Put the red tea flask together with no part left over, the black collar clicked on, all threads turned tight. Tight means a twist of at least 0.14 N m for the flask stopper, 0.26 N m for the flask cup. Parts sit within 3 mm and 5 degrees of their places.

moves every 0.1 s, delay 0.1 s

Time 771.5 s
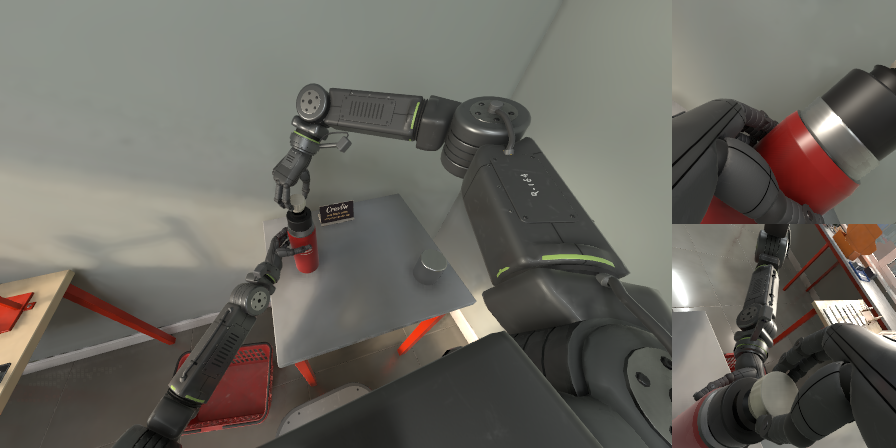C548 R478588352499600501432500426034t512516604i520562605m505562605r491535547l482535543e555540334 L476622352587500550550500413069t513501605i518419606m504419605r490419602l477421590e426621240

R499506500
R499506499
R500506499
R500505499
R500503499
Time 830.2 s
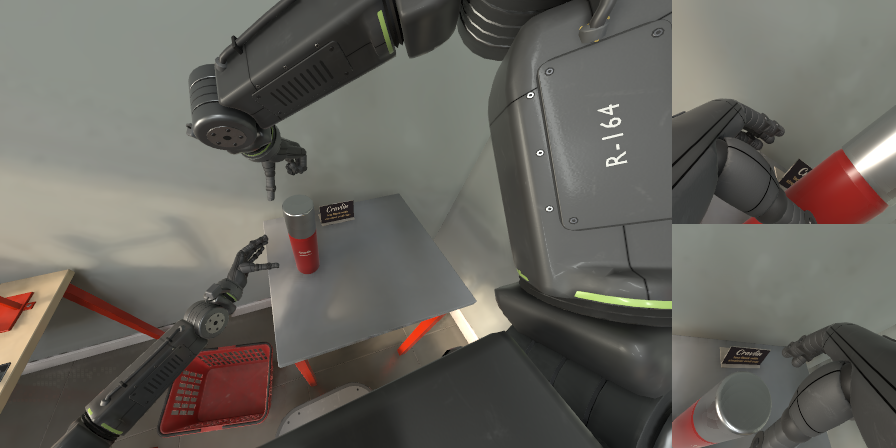C548 R475569347500600500541500591080t513489603i520589604m505589606r492534555l483533550e534495311 L457621340588500548548500412081t512511603i518412605m504410605r490410602l477415587e401609232

hold
hold
hold
hold
hold
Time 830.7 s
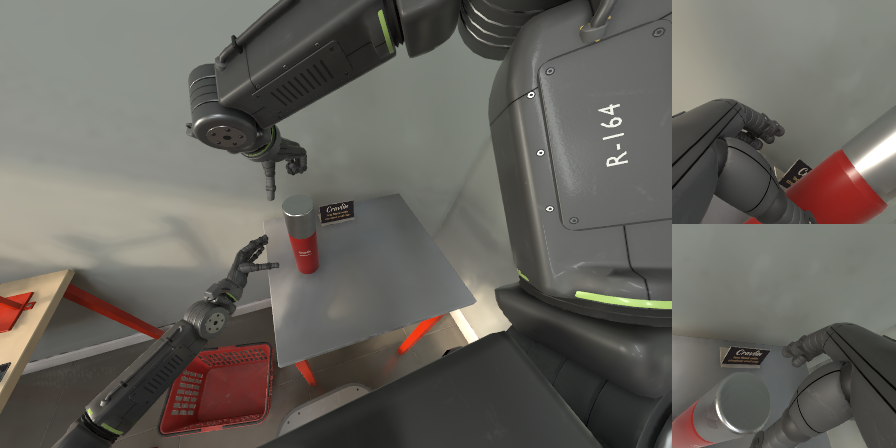C548 R475569347500600500541500591080t513489603i520589604m505589606r492534555l483533550e534495311 L457621340588500548548500412081t512511603i518412605m504410605r490410602l477415587e401609232

hold
hold
hold
hold
hold
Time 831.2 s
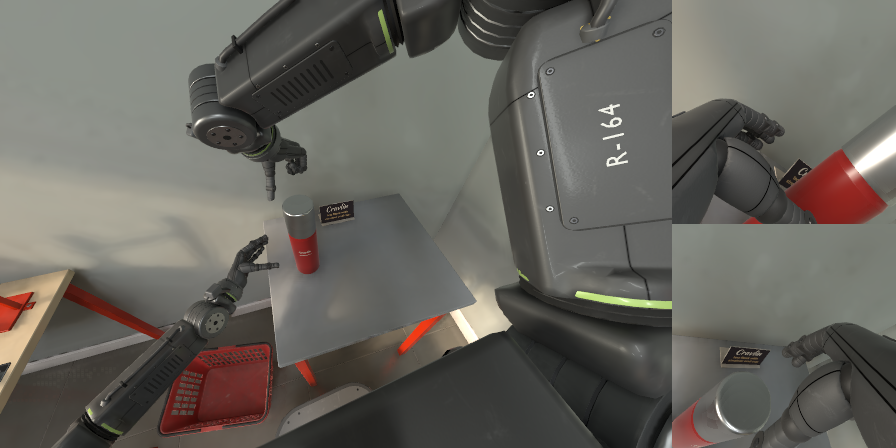C548 R475569347500600500541500591080t513489603i520589604m505589606r492534555l483533550e534495311 L457621340588500548548500412081t512511603i518412605m504410605r490410602l477415587e401609232

done
